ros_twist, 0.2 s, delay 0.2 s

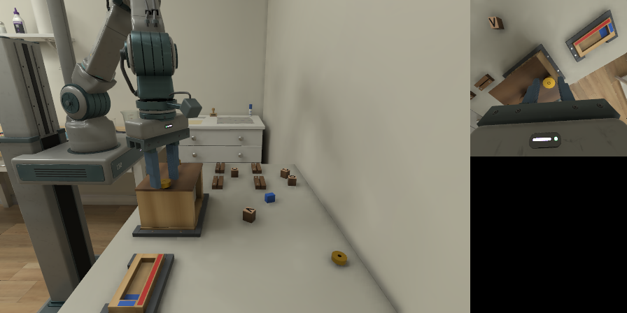R 422 -364 127, 0 1 -100, -51 -86 -1, 37. Base. Camera 564 -781 316, -1 95 -32, 100 1 1

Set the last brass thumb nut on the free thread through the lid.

twist: {linear: {x: 0.127, y: -0.028, z: 0.021}, angular: {x: -0.12, y: 0.30, z: 1.61}}
gripper: {position: 0.037}
cmd_vel: {linear: {x: 0.000, y: 0.000}, angular: {z: 0.00}}
